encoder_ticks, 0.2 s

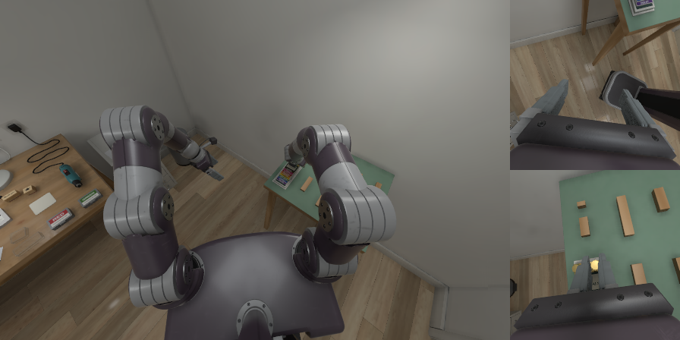R joints 3 12 67 72 -89 23 -55, 510 -304 76, 41 -42 -81, -71 -70 0, 17. L joints 2 39 10 100 43 39 68, 481 108 112, 2 -43 -90, -96 -26 10, 94. Torso joints 722. Base. Camera 14 -10 766, 56 -7 -83, -13 -99 0
2088,2182,2809,2871,1036,2311,1417,17,2073,2494,2158,3182,2538,2497,2827,94,722,0,0,2048

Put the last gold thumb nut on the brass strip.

2087,2185,2814,2865,1032,2311,1422,0,2073,2494,2158,3182,2538,2497,2827,94,722,0,0,2048
